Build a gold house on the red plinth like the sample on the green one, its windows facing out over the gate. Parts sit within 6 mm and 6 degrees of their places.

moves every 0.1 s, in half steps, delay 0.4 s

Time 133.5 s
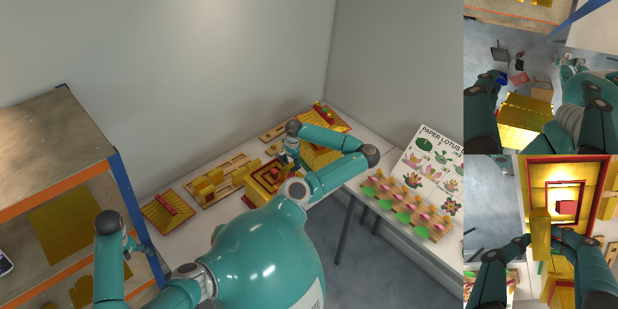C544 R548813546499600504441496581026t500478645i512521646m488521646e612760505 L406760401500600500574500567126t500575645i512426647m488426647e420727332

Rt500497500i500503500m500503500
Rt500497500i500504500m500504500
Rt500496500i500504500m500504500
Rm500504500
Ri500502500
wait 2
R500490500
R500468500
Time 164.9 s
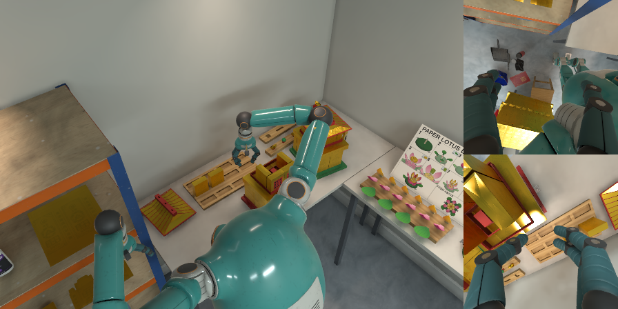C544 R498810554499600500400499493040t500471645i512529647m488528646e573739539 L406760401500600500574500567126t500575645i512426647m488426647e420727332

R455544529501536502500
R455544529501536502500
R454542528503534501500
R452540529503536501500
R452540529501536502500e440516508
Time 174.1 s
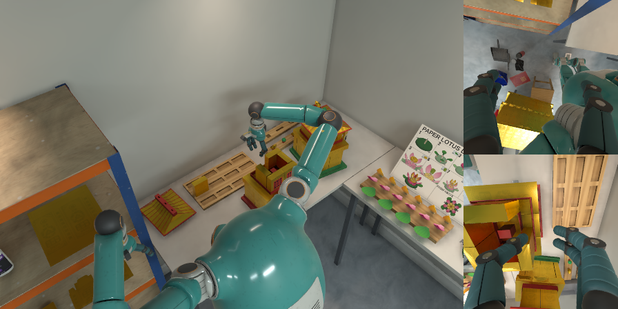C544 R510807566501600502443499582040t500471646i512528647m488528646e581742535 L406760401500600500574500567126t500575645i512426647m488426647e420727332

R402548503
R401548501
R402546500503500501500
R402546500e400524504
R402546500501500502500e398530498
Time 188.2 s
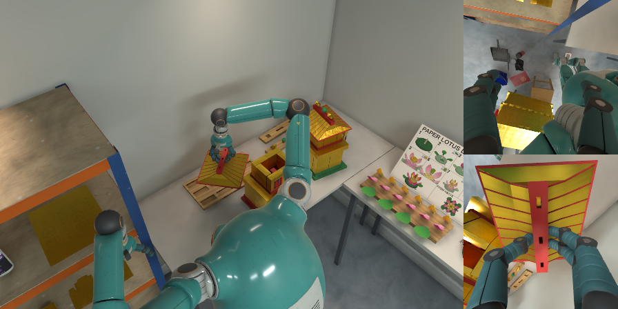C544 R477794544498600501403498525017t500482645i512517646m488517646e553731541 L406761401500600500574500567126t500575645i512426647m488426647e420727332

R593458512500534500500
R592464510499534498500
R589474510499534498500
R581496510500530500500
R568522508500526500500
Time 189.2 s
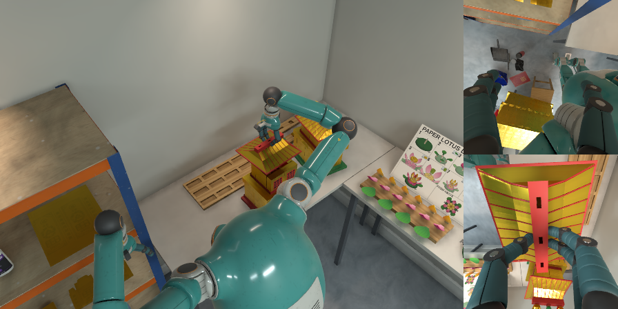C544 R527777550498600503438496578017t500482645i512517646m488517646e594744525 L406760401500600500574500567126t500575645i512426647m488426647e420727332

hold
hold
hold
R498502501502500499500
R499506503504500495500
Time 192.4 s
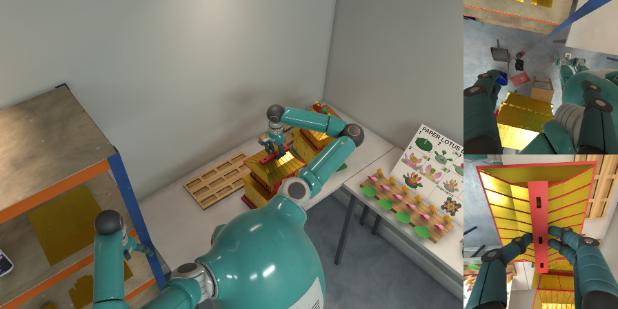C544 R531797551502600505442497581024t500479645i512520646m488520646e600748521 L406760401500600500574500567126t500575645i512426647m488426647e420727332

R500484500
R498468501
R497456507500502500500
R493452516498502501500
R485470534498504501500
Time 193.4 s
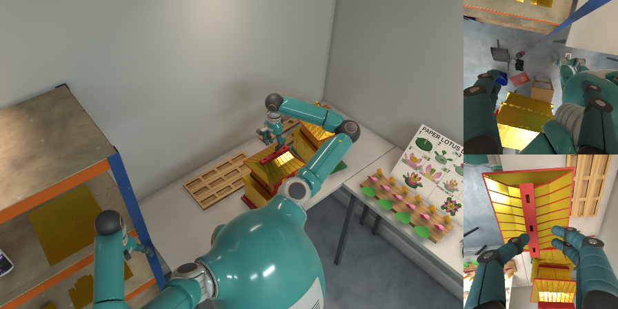C544 R529787556501600504444497583034t500474645i512525646m488525646e596746524 L406760401500600500574500567126t500575645i512426647m488426647e420727332

R493506520m500500501
R497502507t500499501i500501501
hold
Rm500500499
hold
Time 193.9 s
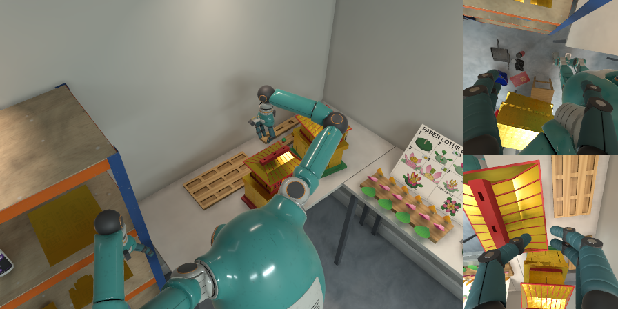C544 R522790571500600500449500586030t500476645i512523646m488523647e586742532 L406760401500600500574500567126t500575645i512426647m488426647e420727332

B500499501
B499496503
B497493505
B496490507
B495487509
B494484511
B493482513
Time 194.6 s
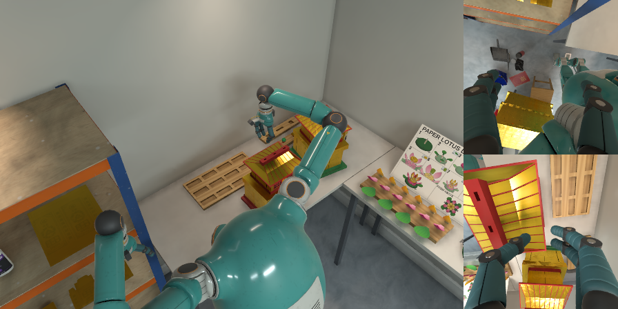C544 R522790572500600500448500585032t500475646i512524647m488524646e585742533 L407761401500600500574500568126t500575645i512426647m488426647e421727332

B493479514
B492477516
B491475518
B490472520
B489470521
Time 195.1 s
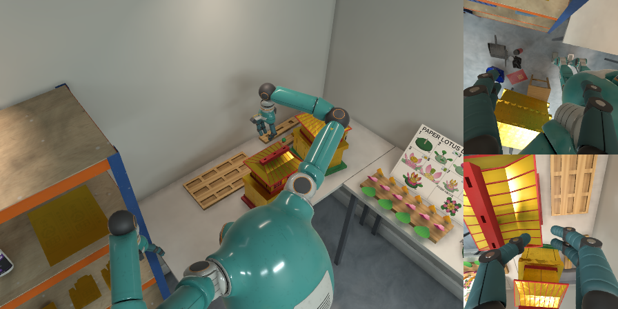C544 R524790576500600500445500583032t500475646i512524647m488524646e589742539 L416760400500600500571500571126t500575645i512426647m488426647e432727331

B489468522
B488466523
B488465525
B488464526
B487463526
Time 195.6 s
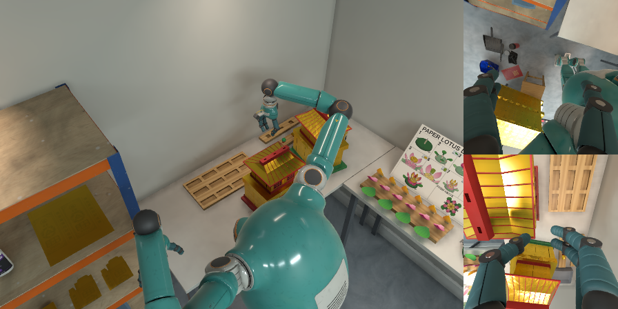C544 R528790583500600500439500579032t500475646i512524647m488524646e595742550 L433760400500600501565500576126t500575645i512426647m488426647e453727333

B487462526
B486461527
B486461527
B487461527
B487461527
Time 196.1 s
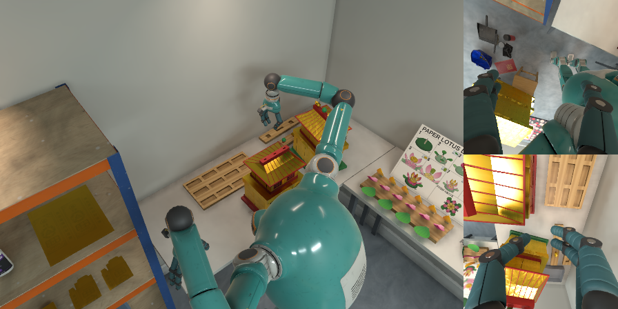C544 R531790593500600500431500573032t500475646i512524647m488524646e601742567 L455760402500600501558500582126t500575645i512426647m488426647e481727337

B487461528
B487462527
B487463526
B487464525
B487466524
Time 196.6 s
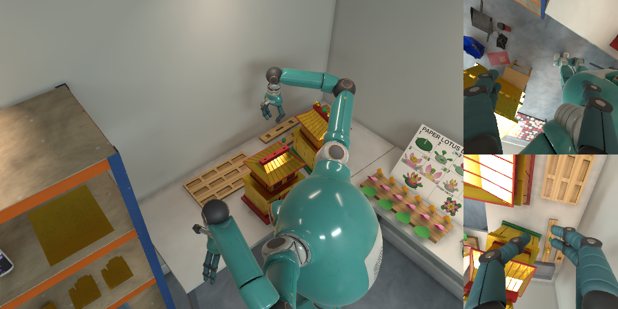C544 R534790605500600500424500565032t500475646i512524647m488524646e606742586 L478760406500600501549500587126t500575645i512426647m488426647e511727344

B488467524
B489468523
B490469521
B490471520
R500500500 B490474518
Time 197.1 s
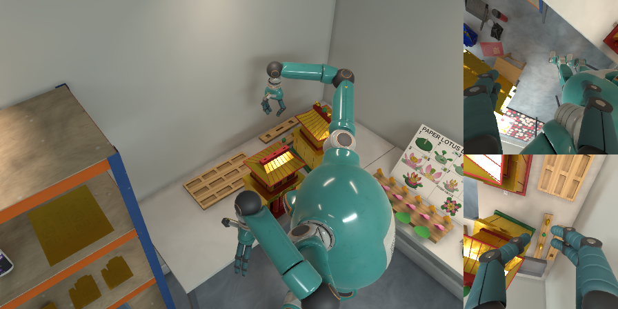C544 R535790615500600500418500557032t500475646i512524647m488524646e609742604 L500760412500600500540500592126t500575645i512426647m488426647e539727354

B491476517
B493479515
B494482513
B494484511
B495486510
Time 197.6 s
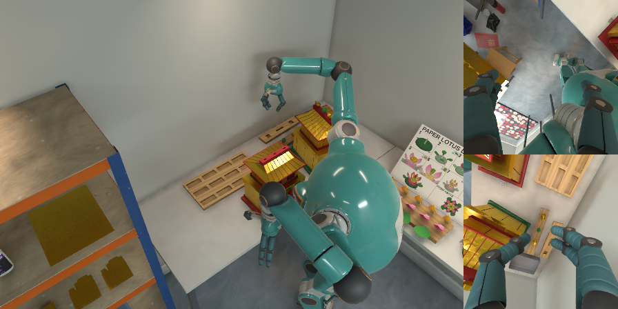C544 R536791624500600500414500550032t500475646i512524647m488524646e610742619 L516760419500600500533500595126t500575645i512426647m488426647e560727364

B496489508
B497493505
B498496503
hold
hold
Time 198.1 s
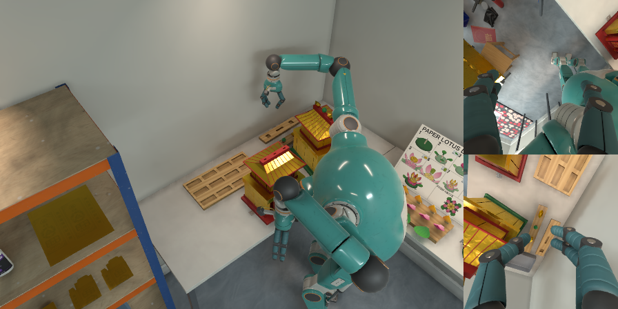C544 R536790629500600500411500546032t500475646i512524647m488524646e610742628 L525760423500600500528500596126t500575645i512426647m488426647e572727371

hold
hold
hold
R501520502
R501542502
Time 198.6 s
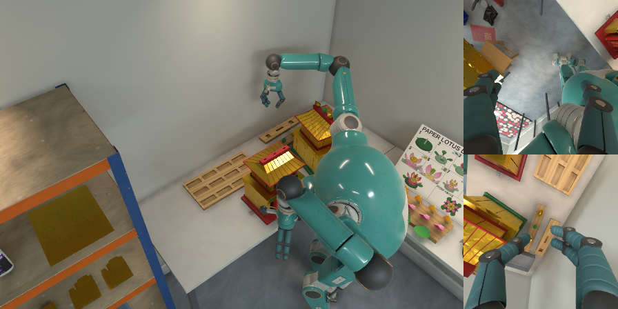C544 R536790629500600500411500546032t500475646i512524647m488524646e610742630 L527760423500600500527500596126t500575645i512426647m488426647e575727372

R502566503
R503586505501500502500
R505600504
R505602504501500502500
R503602505
R503602505501500502500
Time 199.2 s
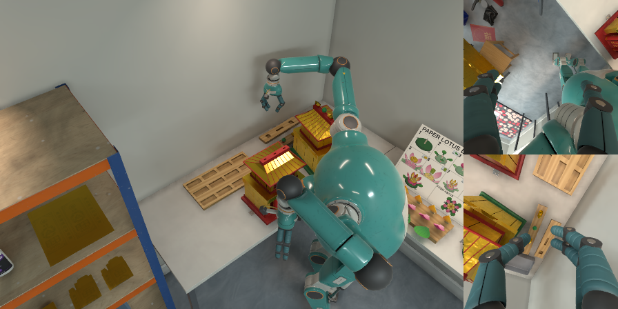C544 R536799630500600500411500546032t500475646i512524647m488524646e611743630 L527760423500600500527500596126t500575645i512426647m488426647e575727372

R502604503
R502602503501500502500
R502598503e467512503
R501588502501500502500
R499568503
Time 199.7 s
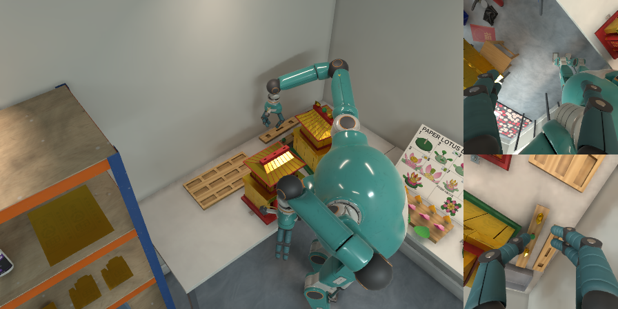C544 R537827631499600501411499545032t500475646i512524647m488524646e609747631 L527760423500600500527500596126t500575645i512426647m488426647e575727372

R501548502
R500524500
hold
hold
hold
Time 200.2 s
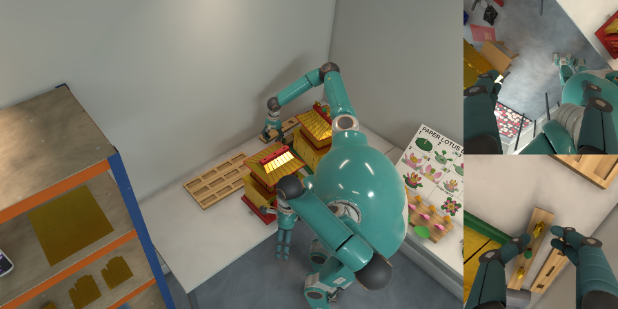C544 R537853631499600501411498545032t500475646i512524647m488524646e600752633 L527760423500600500527500596126t500575645i512426647m488426647e575727372

hold
R500512500t500502499i500498499
R501524497t500504499i500497499m500499500
R501532497502498499500t500502499i500498499m500500501
R500534496t500502500i500498500m500499500
R500532496i500498500m500498500
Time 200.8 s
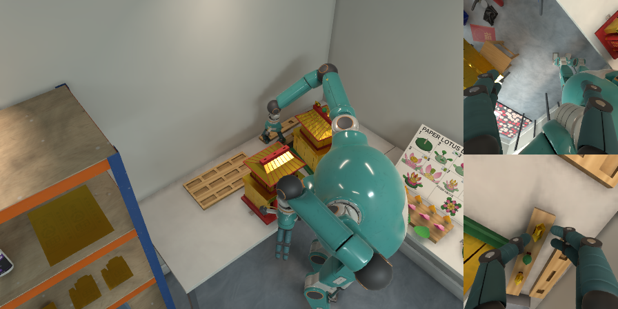C544 R537856631498600501411498545032t500475646i512524647m488524646e599753633 L527760423500600500527500596126t500575645i512426647m488426647e575727372

R501524497t500502501m500496500
R500514500t500504500i500496500m500495500
R500506500t500504500i500496500m500495500
Rt500505500i500496500m500495500
Rt500504500i500496500m500495500
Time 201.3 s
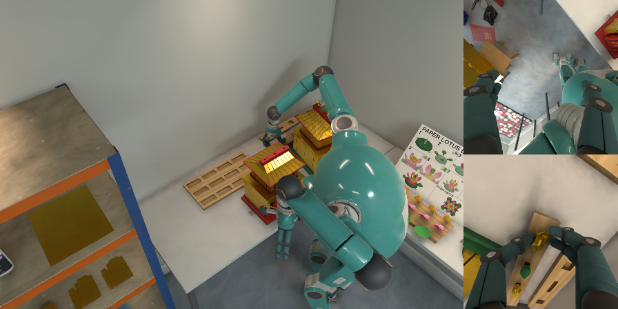C544 R537865630499600501410498544026t500478645i512521646m488523646e594756633 L527760423500600500527500596126t500575645i512426647m488426647e575727372

R500500500t500504500i500496500m500495500
Rt500499500i500496500m500499500
Rt500499500i500496500
R500496500t500502499i500501500m500498499
R500480500t500504499i500500499m500497499
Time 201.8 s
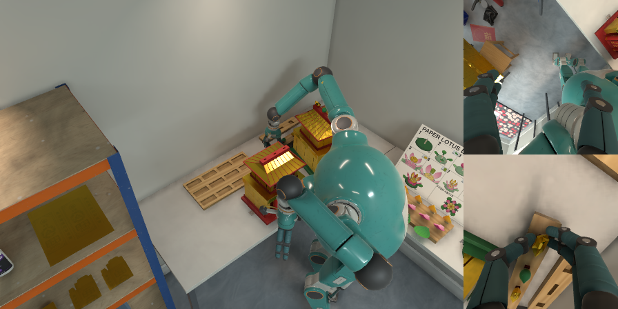C544 R537866630498600501410498544015t500484645i512516646m488516647e594757633 L527760423500600500527500596126t500575645i512426647m488426647e575727372

R499456498
R499428494m500497499
R499408487m500496499
R497398479
R494396471i500500501
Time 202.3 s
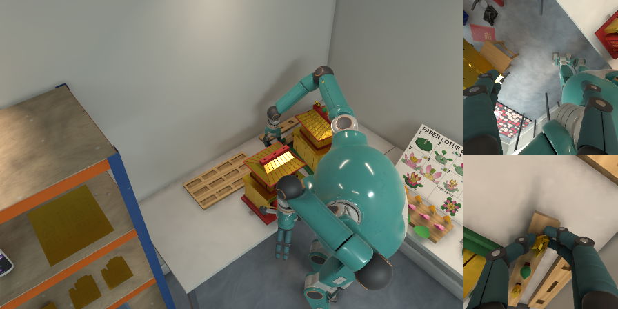C544 R537863630498600501410498544012t500485645i512513646m488515647e595756633 L527760423500600500527500596126t500575645i512426647m488426647e575727372

R493400460497502499500
R490404452
R487408443
R486414434e489478493
R484424426499502498500e477474493
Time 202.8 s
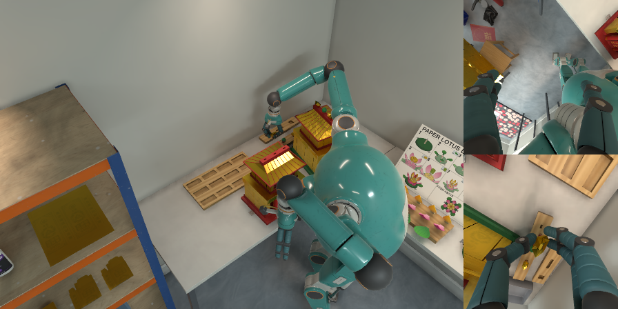C544 R536836625498600502411497545012t500485645i512513646m488515647e605749632 L527760423500600500527500596126t500575645i512426647m488426647e575727372

R481428418
R480438412500502500500
R480444407500502500500
R480450405
R479454403499502498500
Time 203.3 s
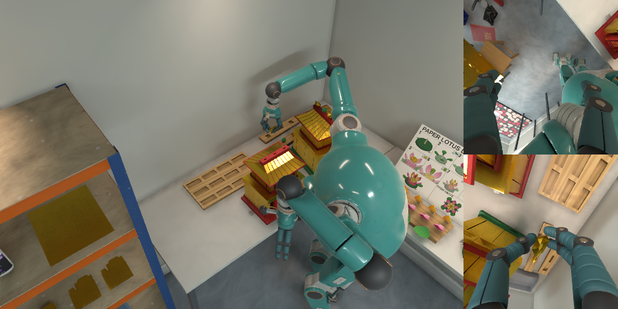C544 R532812607498600501411498546011t500485645i512513646m488515647e605743630 L527760423500600500527500596126t500575645i512426647m488426647e575727372

R478456401500504500500
R478456401e431458462
R479456403
R479454403500502500500
R478456401
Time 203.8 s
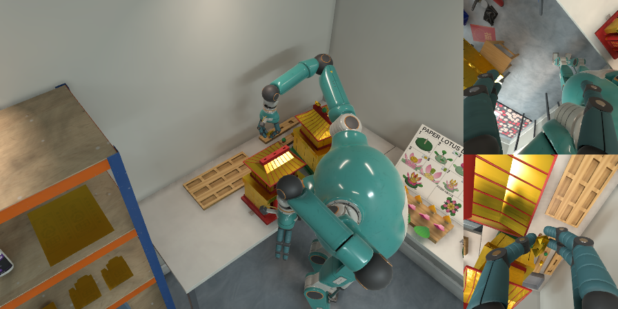C544 R527798581498600502412498548011t500485645i512513646m488515647e590736626 L527760423500600500527500596126t500575645i512426647m488426647e575727372

R479460406498502501500
R482468420498502501500e454468446
R486480438500502500500e463476454
R492502463e475488470
R494520482
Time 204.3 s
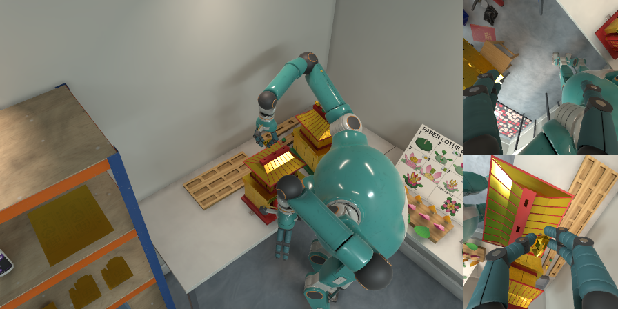C544 R521785554498600502413497549011t500485645i512513646m488515647e570725613 L527760423500600500527500596126t500575645i512426647m488426647e575727372

R499518494
hold
hold
hold
R499506498502500499500
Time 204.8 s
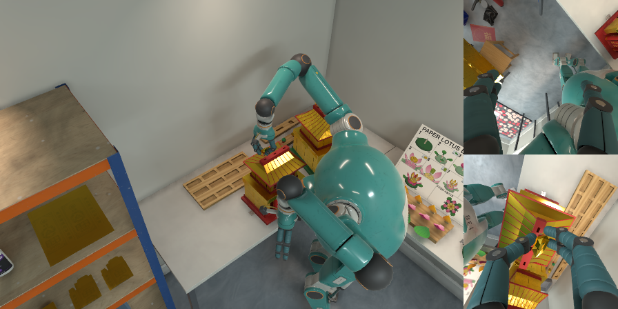C544 R519785541498600502414497550011t500485645i512513646m488515647e561720603 L527760423500600500527500596126t500575645i512426647m488426647e575727372

R500512496506500499500
R501512495
R502510496504500500500
R500516500
R500520500
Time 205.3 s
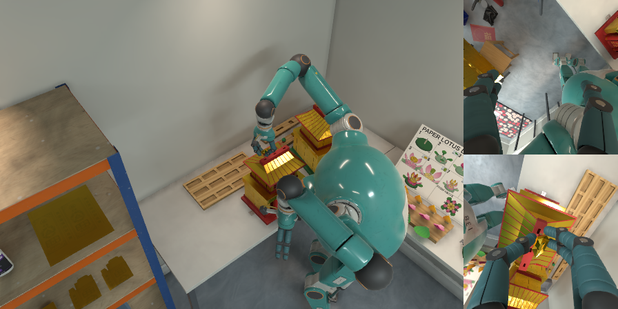C544 R519786541498600503414497550011t500485645i512513646m488515647e560720603 L527760423500600500527500596126t500575645i512426647m488426647e575727372

R500520500
R500516500
R500512500
R500510500t500502500
R500508500
